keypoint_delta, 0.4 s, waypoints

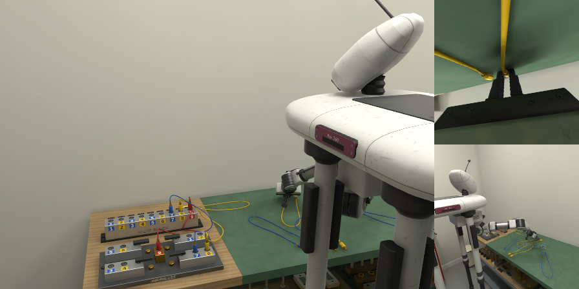R 324 757 1648, 11 64 76, -99 1 13, 13. Base. Camera 774, -1 29 96, 100 2 0

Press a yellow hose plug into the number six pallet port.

R461395490512520472539520476 B500500500
